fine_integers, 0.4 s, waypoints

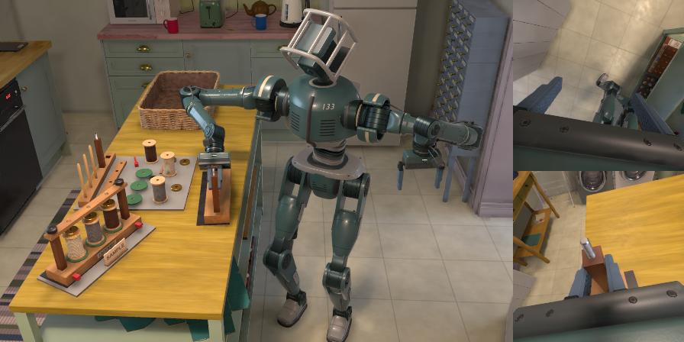R 486 -211 148, 71 40 -58, 49 -87 0, 21. L 289 441 219, 0 1 -100, 48 -87 -1, 110. Base. Camera 1825 693 1179, -75 -41 -52, -47 88 -3
48578,-21120,14829,-25134,-6512,-13036,2146,28858,44123,21933,-30324,-7843,-89,11000,0,0,0

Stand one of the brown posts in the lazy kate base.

48610,-21103,13864,-25158,-6668,-12949,1164,28855,44127,21934,-30324,-7843,-89,11000,4,-3,-1
